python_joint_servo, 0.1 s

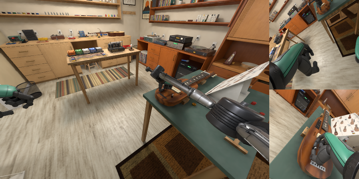R joints 77 20 -67 61 25 -94 90, 669 -203 873, 3 -7 -100, 55 -83 7, 3, tips 17 33 107, 19 57 108, 6 44 64, -10 43 57, -22 42 51. L joints 99 109 -80 112 117 -71 -42, 366 453 1005, 0 0 -100, -73 68 0, 13, tips 17 -27 106, 17 -67 108, 6 -43 74, -10 -40 66, -21 -39 59. Torso joints 224. Base. Head 0 30. Camera 146 18 1289, 79 -1 -62, 0 -100 1
right.servo_j([1.346, 0.355, -1.171, 1.067, 0.434, -1.649, 1.566])
right.gripper.move(0.003)
right.move_thumb(0.017, 0.033, 0.107)
right.move_index(0.019, 0.057, 0.108)
right.move_middle(0.006, 0.044, 0.064)
right.move_ring(-0.010, 0.043, 0.057)
right.move_little(-0.022, 0.042, 0.051)
left.servo_j([1.721, 1.905, -1.392, 1.954, 2.045, -1.248, -0.728])
left.gripper.move(0.013)
left.move_thumb(0.017, -0.027, 0.106)
left.move_index(0.017, -0.067, 0.108)
left.move_middle(0.006, -0.043, 0.074)
left.move_ring(-0.010, -0.040, 0.066)
left.move_little(-0.021, -0.039, 0.059)
torso.move(0.224)
base.move(0.000, 0.000, 0.000)
head.move(0.000, 0.524)

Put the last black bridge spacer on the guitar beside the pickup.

right.servo_j([1.341, 0.353, -1.172, 1.062, 0.431, -1.642, 1.568])
right.gripper.move(0.000)
right.move_thumb(0.018, 0.035, 0.106)
right.move_index(0.019, 0.054, 0.106)
right.move_middle(0.006, 0.045, 0.064)
right.move_ring(-0.010, 0.043, 0.056)
right.move_little(-0.021, 0.042, 0.051)
left.servo_j([1.721, 1.905, -1.392, 1.954, 2.045, -1.248, -0.727])
left.move_thumb(0.017, -0.028, 0.106)
left.move_index(0.017, -0.066, 0.107)
left.move_middle(0.006, -0.044, 0.073)
left.move_little(-0.021, -0.039, 0.060)
